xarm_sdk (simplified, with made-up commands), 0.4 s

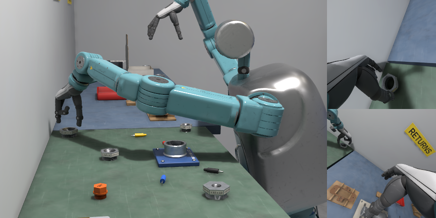R 453 -360 307, 0 0 -100, 100 0 0, 96, tips 15 -12 123, 21 106 124, 4 106 125. L 751 29 51, 0 0 -100, -89 45 0, 47, tips 16 -5 124, 15 -89 125, 6 -44 74. Base. Camera 364 1491 397, 5 -98 -20, -100 -5 0
right.set_servo_cartesian([452.5, -360.1, 307.4, 180.0, 0.0, 90.0])
right.set_gripper_position(850)
right.move_thumb(15.1, -12.0, 123.1)
right.move_index(21.2, 105.6, 124.3)
right.move_middle(4.1, 106.3, 125.3)
left.set_servo_cartesian([750.7, 29.2, 51.4, -179.9, -0.1, -116.7])
left.set_gripper_position(415)
left.move_thumb(15.5, -4.7, 124.3)
left.move_index(15.1, -89.2, 125.1)
left.move_middle(6.4, -43.9, 74.0)
base.move(0.0, 0.0, 0.0)

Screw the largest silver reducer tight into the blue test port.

right.set_servo_cartesian([452.4, -360.0, 307.4, 180.0, 0.0, 90.0])
right.move_thumb(15.0, -12.0, 123.1)
left.set_servo_cartesian([751.2, 29.8, 46.5, -179.8, -0.1, -116.6])
left.set_gripper_position(400)
left.move_thumb(15.5, -7.6, 124.3)
left.move_index(15.2, -85.7, 125.2)
left.move_middle(6.4, -43.9, 74.1)
